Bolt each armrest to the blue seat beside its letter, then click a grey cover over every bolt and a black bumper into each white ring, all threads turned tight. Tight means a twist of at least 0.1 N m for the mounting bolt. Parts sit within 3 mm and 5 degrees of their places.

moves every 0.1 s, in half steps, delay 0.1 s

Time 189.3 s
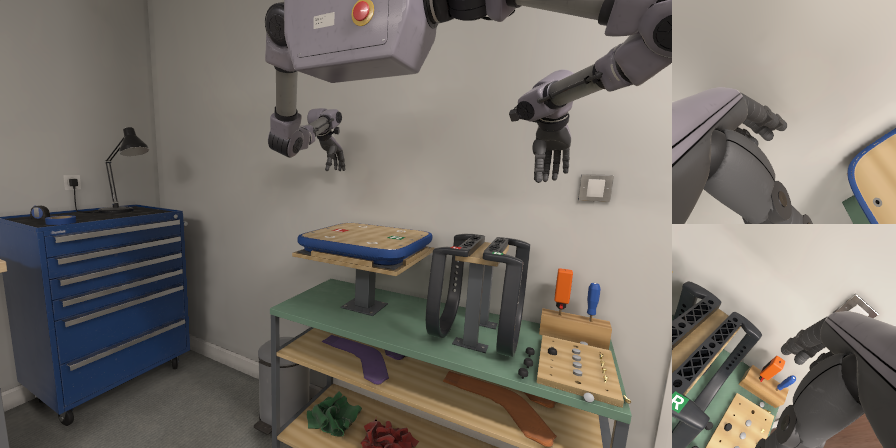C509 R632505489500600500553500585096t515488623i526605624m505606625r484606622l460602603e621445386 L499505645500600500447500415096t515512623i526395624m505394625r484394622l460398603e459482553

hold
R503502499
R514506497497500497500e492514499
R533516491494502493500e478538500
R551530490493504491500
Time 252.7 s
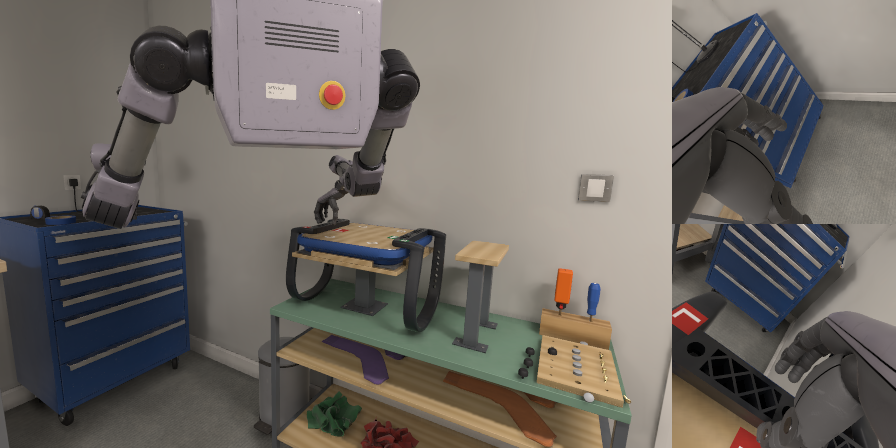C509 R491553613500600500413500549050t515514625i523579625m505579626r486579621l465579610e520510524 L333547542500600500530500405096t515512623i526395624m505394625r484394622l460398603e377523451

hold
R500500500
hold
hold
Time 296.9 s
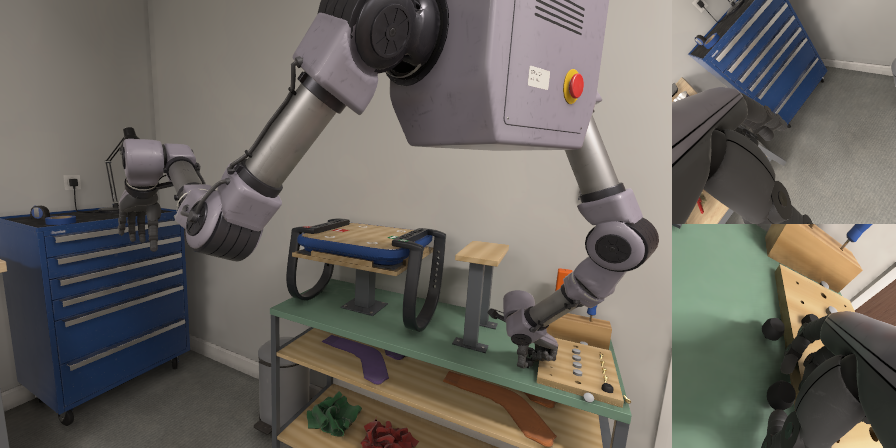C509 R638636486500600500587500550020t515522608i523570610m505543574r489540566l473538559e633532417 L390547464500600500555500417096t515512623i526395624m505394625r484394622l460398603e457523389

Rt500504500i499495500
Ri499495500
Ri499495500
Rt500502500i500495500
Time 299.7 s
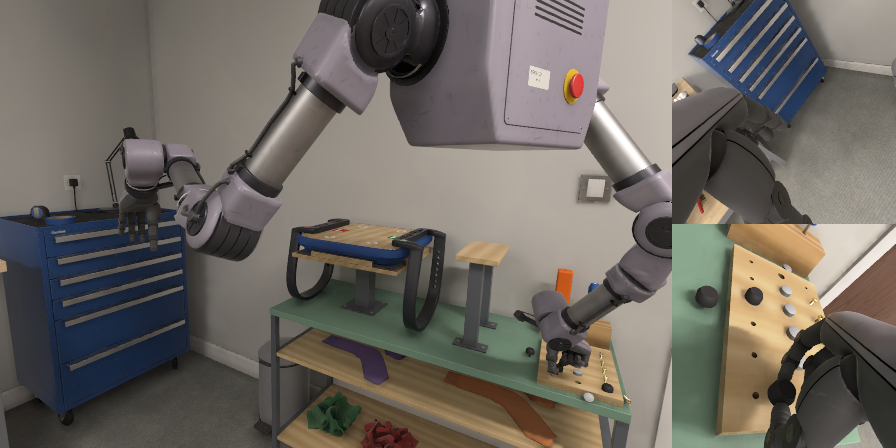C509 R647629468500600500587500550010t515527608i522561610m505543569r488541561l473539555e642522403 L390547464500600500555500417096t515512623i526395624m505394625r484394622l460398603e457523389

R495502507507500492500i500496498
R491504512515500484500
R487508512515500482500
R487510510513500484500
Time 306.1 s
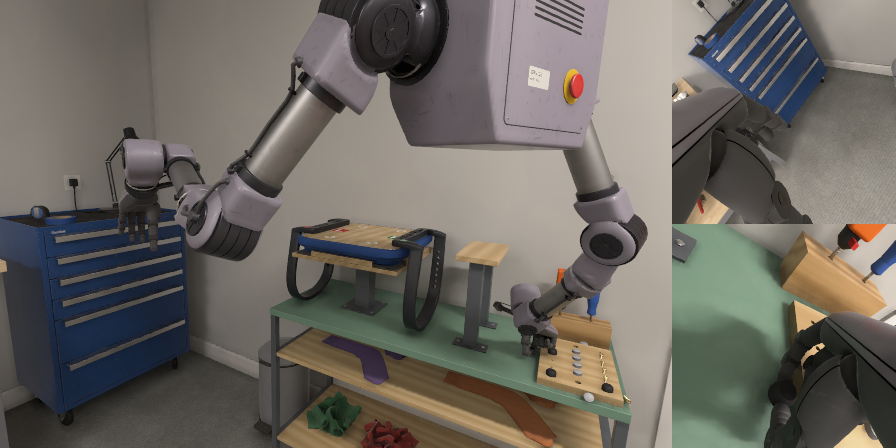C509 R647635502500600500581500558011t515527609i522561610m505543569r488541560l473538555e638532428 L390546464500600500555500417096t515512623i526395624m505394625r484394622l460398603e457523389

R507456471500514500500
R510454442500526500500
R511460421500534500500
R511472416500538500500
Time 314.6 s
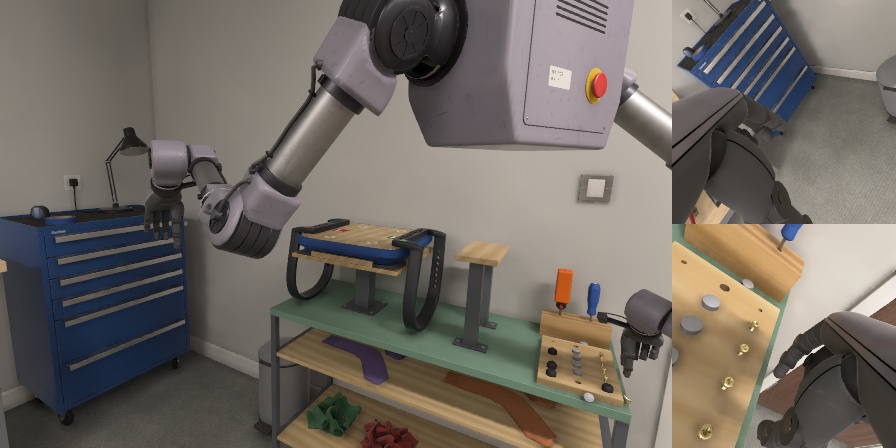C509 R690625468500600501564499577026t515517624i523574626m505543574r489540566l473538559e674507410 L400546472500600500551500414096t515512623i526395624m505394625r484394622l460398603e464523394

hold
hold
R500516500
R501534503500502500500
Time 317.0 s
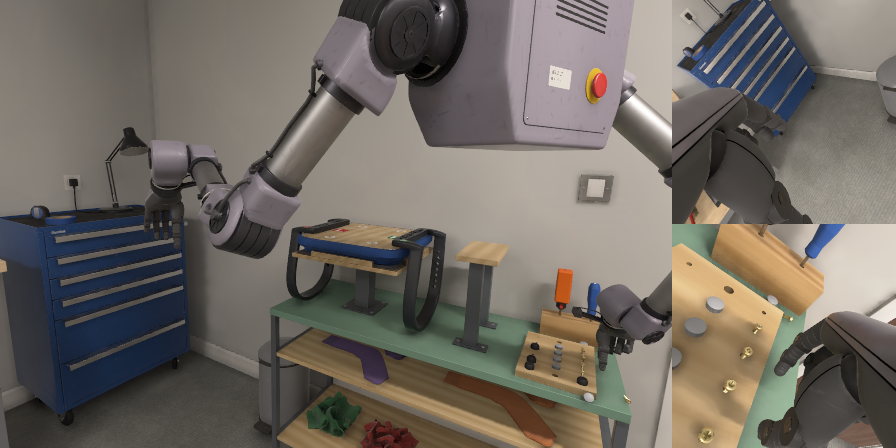C509 R680625475500600500564500576028t515517624i523576626m505543574r489540566l473538560e670511409 L401547472500600500551500414096t515512623i526395624m505394625r484394622l460398603e464523394

hold
hold
hold
hold
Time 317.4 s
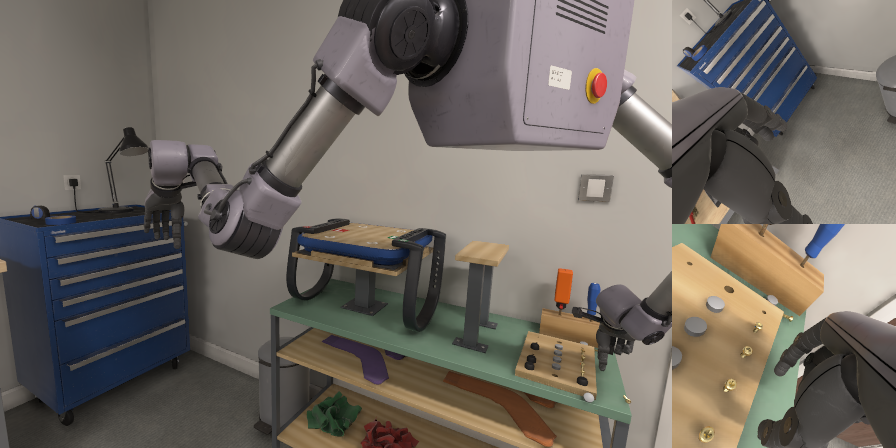C509 R680625475500600500564500576028t515517624i523576626m505543574r489540566l473538560e670511409 L401547472500600500551500414096t515512623i526395624m505394625r484394622l460398603e464523394

hold
hold
hold
hold
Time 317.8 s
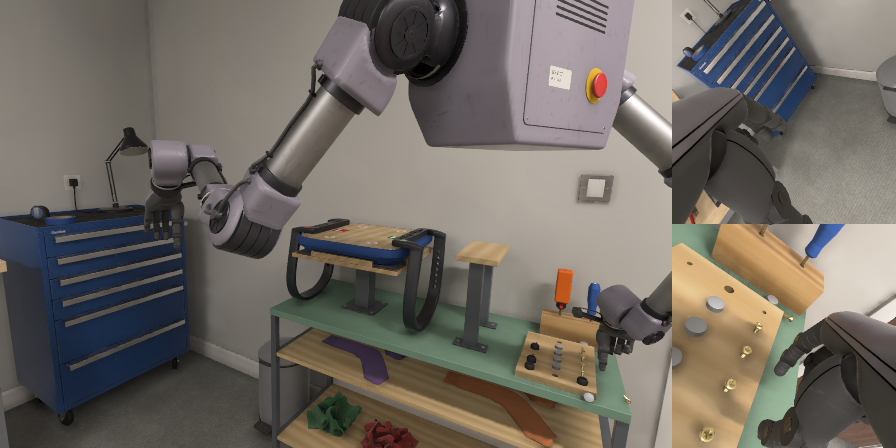C509 R680625475500600500564500576028t515517624i523576626m505543574r489540566l473538560e670511409 L401547472500600500551500414096t515512623i526395624m505394625r484394622l460398603e464523394

Rt500497501i500504501
Rt500491502i501512502
Rt500481501i502522500
Rt501481499i502522498
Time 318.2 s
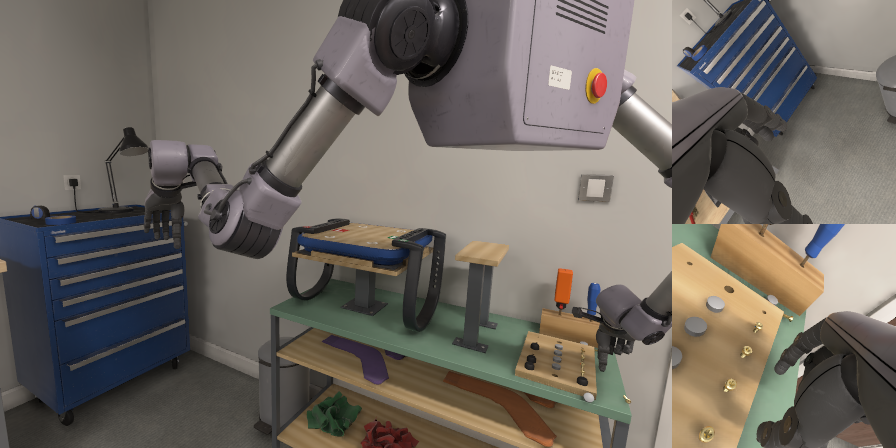C509 R680625475500600500564500576039t515510626i524585627m505543574r489540566l473538560e670511409 L401547472500600500551500414096t515512623i526395624m505394625r484394622l460398603e464523394

Rt500482497i501514498
Rt500489498
Rt500493498i500503499
hold
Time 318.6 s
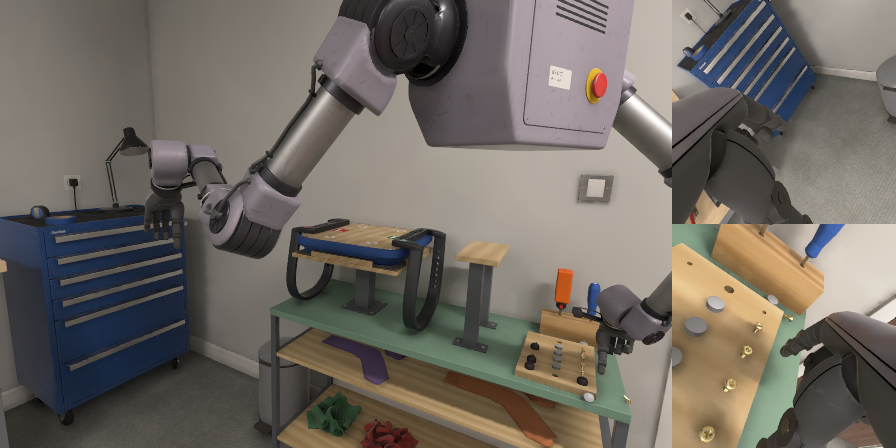C509 R680625475500600500564500576069t515489623i526603625m505543574r489540566l473538560e670511409 L401547472500600500551500414096t515512623i526395624m505394625r484394622l460398603e464523394

hold
R501500498500506500500t500505502i500499500
R500500496502514501500t500509502i500497500
R499500491504522501500t500511501i500494499
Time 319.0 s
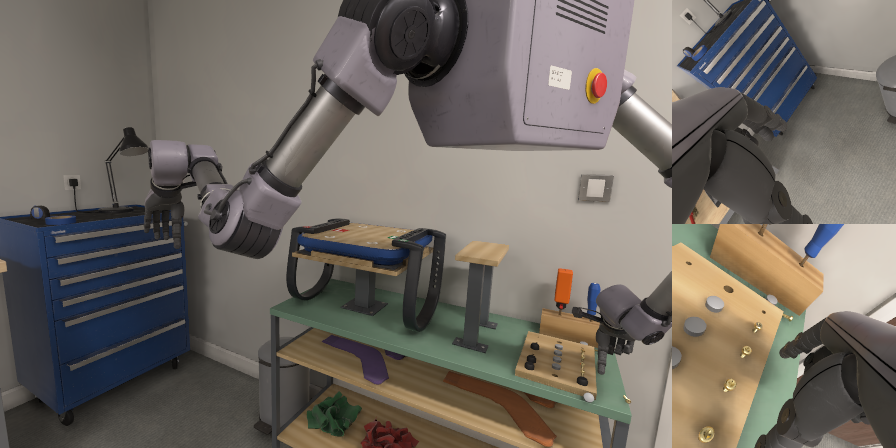C509 R680625475500600500567500575066t515491624i525599626m505543574r489540566l473538560e669512409 L401547472500600500551500414096t515512623i526395624m505394625r484394622l460398603e464523394

R499498487504528501500t500511500i500494499
R498498482502534501500
R499500480502536501500t500505496i500495497
R498502478502536501500t500507492i500493493
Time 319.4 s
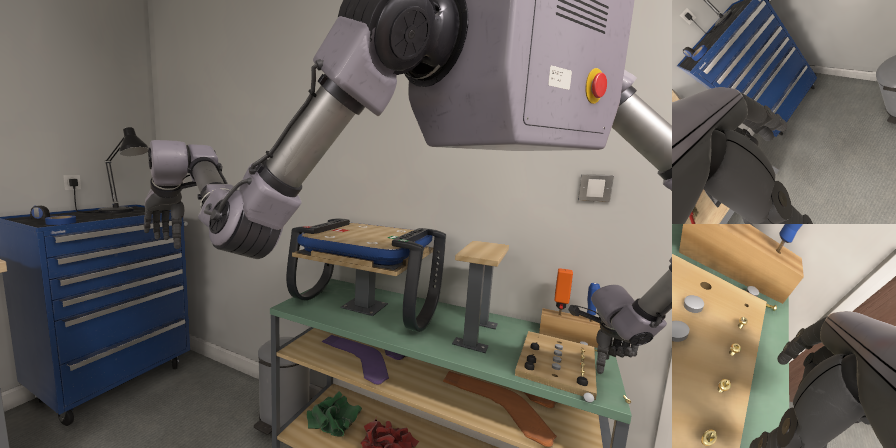C509 R680625472499600503581499559049t515503624i525591626m505543574r489540566l473538560e667513406 L401547472500600500551500414096t515512623i526395624m505394625r484394622l460398603e464523394

R498500478502538501500t500509488i499490489
R498500478500538500500t500510487i499490487
R497500480499538502500t500510491i499491490
R497500480499538502500t500510496i499491495
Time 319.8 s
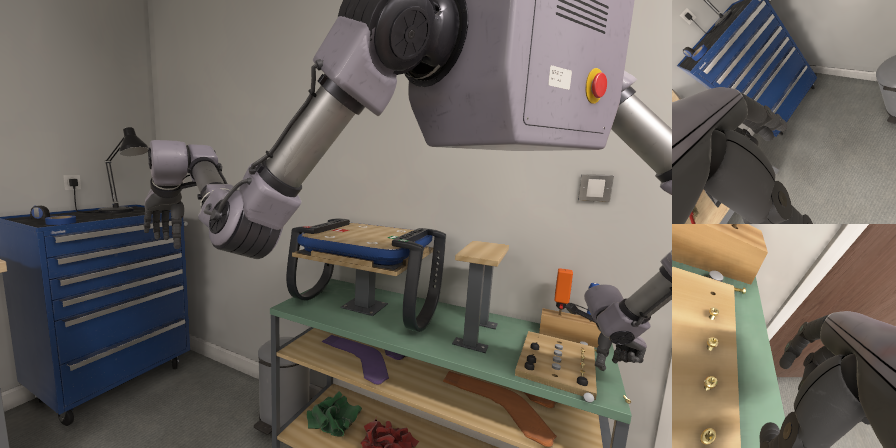C509 R679625467499600504594499535031t516515611i524578612m505543574r489540566l473538560e664515405 L401547472500600500551500414096t515512623i526395624m505394625r484394622l460398603e464523394

R496500481499536502500t500510499i499490499
R496500481498536499500t500505500i499490500
R496500483498536499500i500495500
R496502483500536500500i500496500
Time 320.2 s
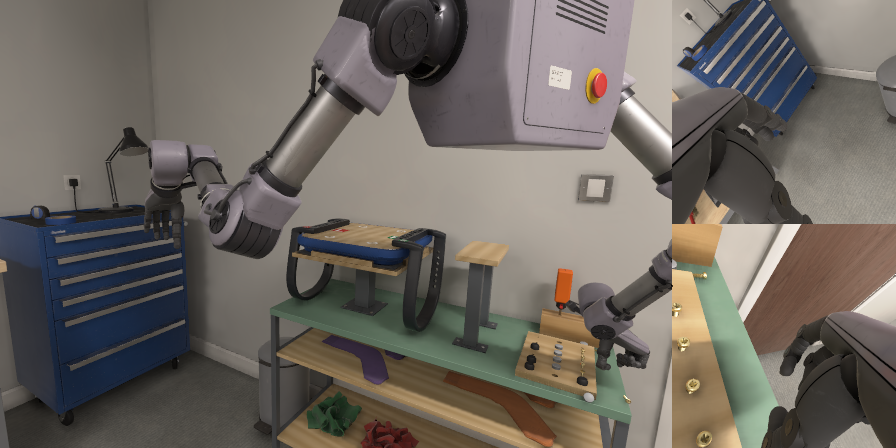C509 R679625463499600504600500508015t516525609i523566610m505543574r489540566l473538560e662517405 L401547472500600500551500414096t515512623i526395624m505394625r484394622l460398603e464523394

R496502483499536502500
R496504481497536501500t500502500
R496504483497536501500t500504500
R496506483498536499500t500502499i500498499m500500499
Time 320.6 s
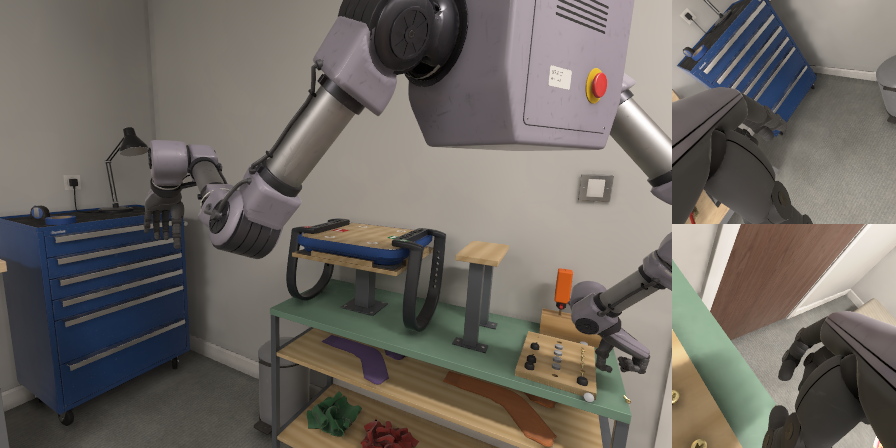C509 R678625459500600503598501481013t516525609i522563610m505543574r489540566l473538560e661518407 L401547472500600500551500414096t515512623i526395624m505394625r484394622l460398603e464523394

R495506485498538499500t500502499m500500497r500500497l500500498
R496506483496538500500t500502500i500501500m500501500r500501500l500500499
R495506485496536500500m500500501r500500501l500500501
R495510485496534499500t500501500l500500501
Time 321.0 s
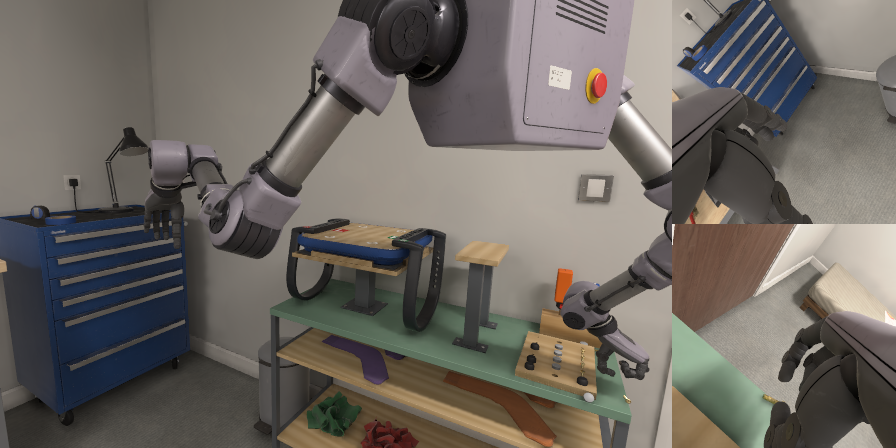C509 R677627456500600501590501456010t516528609i522563609m505544573r489540565l473538558e660520410 L401547472500600500551500414096t515512623i526395624m505394625r484394622l460398603e464523394

R495514485498532499500
R495524492498522499500
R500530496
R498522499
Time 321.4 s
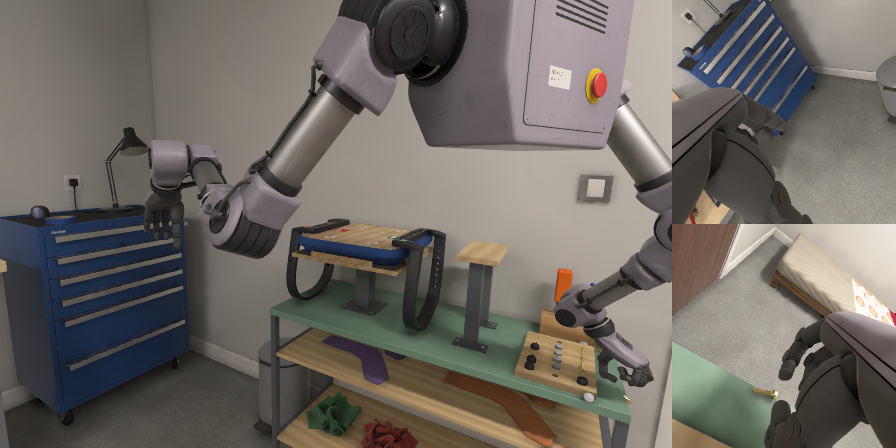C509 R676631453501600500579499439010t516529608i522564610m505543574r489540566l473538559e657524414 L401547472500600500551500414096t515512623i526395624m505394625r484394622l460398603e464523394

R498508499500500500500
hold
hold
hold
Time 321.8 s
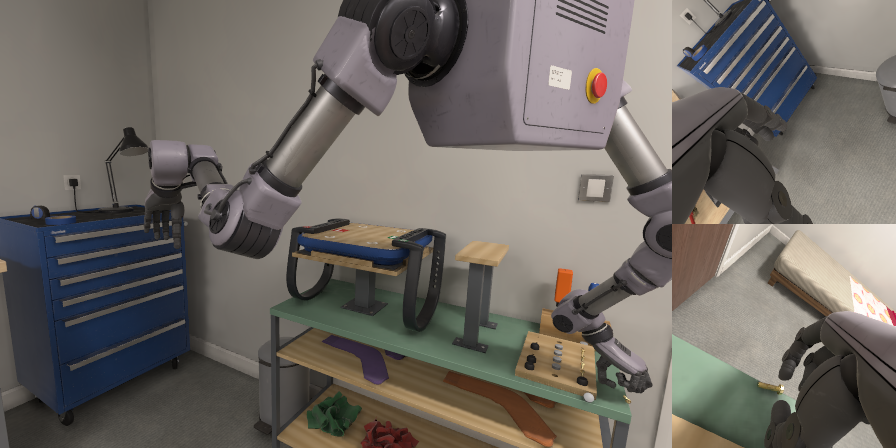C509 R676633453501600500579499439010t516529608i522564610m505543574r489540566l473538559e656525414 L401547472500600500551500414096t515512623i526395624m505394625r484394622l460398603e464523394

R506506490499500502500
R512514479
R516524476
R511528483
R505524491
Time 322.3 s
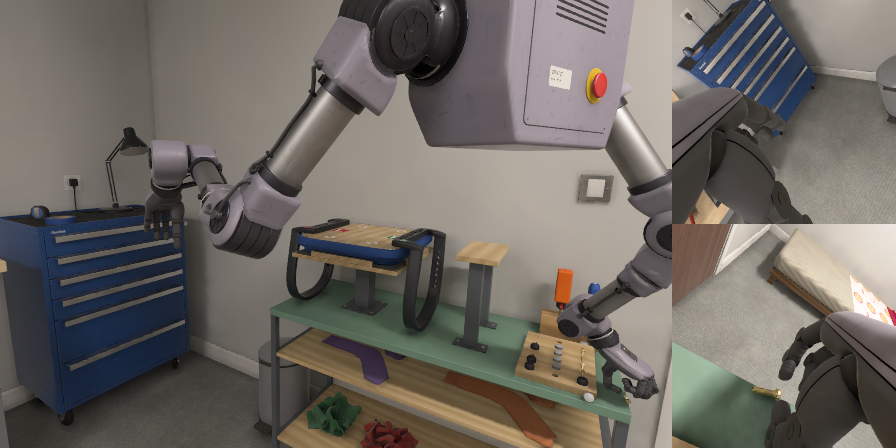C509 R678636450500600500579500439010t516529608i522564610m505543574r489540566l473538559e654525414 L401547472500600500551500414096t515512623i526395624m505394625r484394622l460398603e464523394

R501518496
hold
hold
Rt500501501i500498500
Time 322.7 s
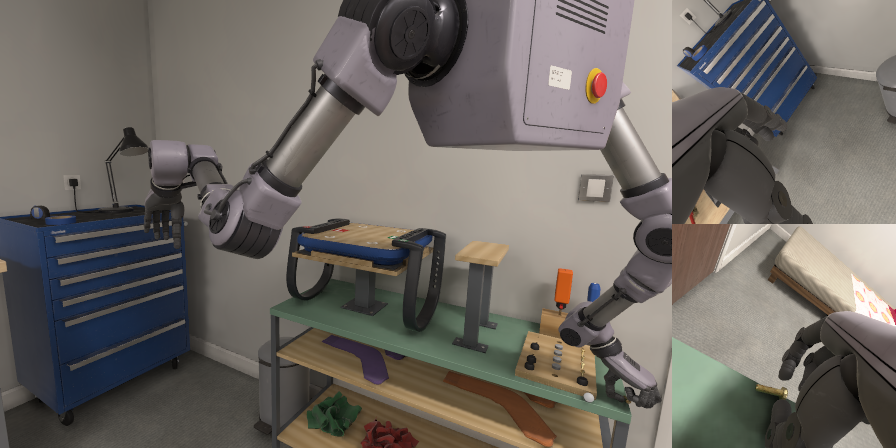C509 R678639449500600500579500439009t516530608i522564610m505543574r489540566l473538559e653527415 L401547472500600500551500414096t515512623i526395624m505394625r484394622l460398603e464523394

Rt500504501i500495500
hold
R501502498i500495500
Rt500502500i500495500
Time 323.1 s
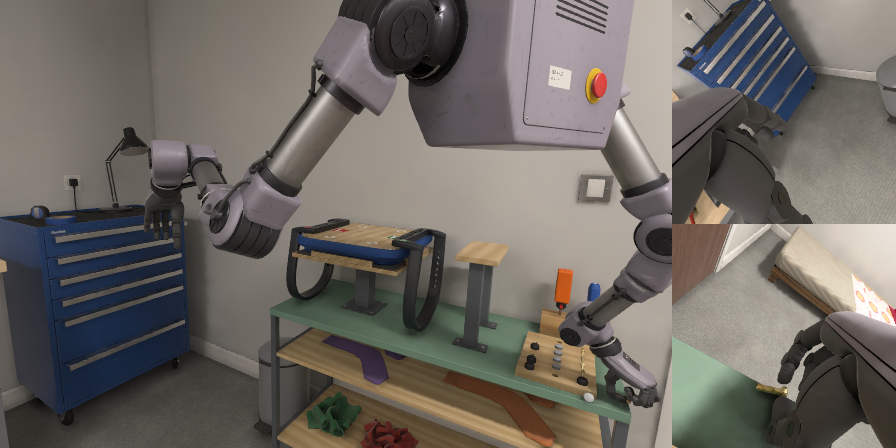C509 R678639449500600500579500439003t516533608i522559610m505543574r489540566l473538559e653527415 L401547472500600500551500414096t515512623i526395624m505394625r484394622l460398603e464523394

Rt500502500i500495500
Rt500502500i500495500
Rt500499500i500499499r500500499
Rt500501500i500498498m500500497r500500497l500500498
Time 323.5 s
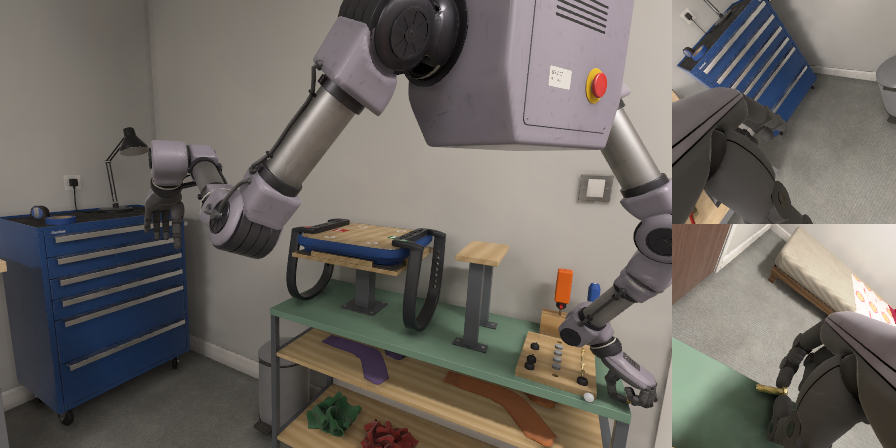C509 R678639449500600500579500439001t516534608i522555610m505543574r489540566l473538559e653527415 L401547472500600500551500414096t515512623i526395624m505394625r484394622l460398603e464523394

Rt500503499i500496497
Ri500496499m500500497r500500497l500500497
Ri500497499m500500497r500500497
Rm500500497l500500498
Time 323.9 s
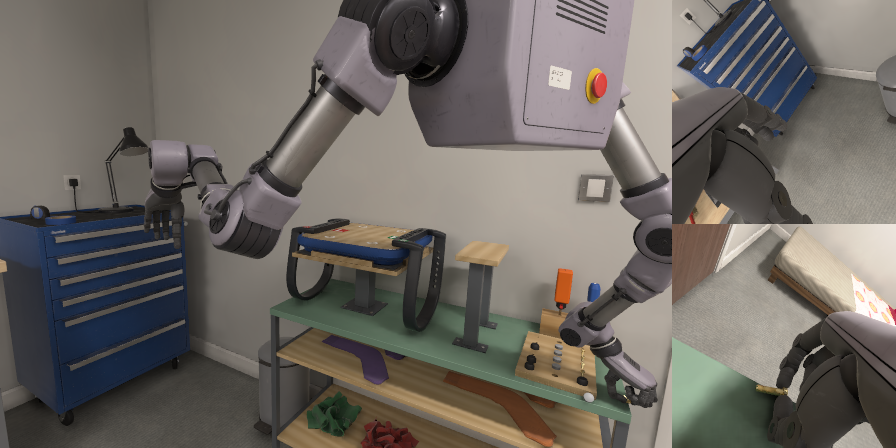C509 R678639449500600500579500439000t515534608i522555610m505543571r489540562l473538556e653527415 L401547472500600500551500414096t515512623i526395624m505394625r484394622l460398603e464523394

Rm500500497r500501498l500501498
R500496500
R500488500
R501478498501500503500
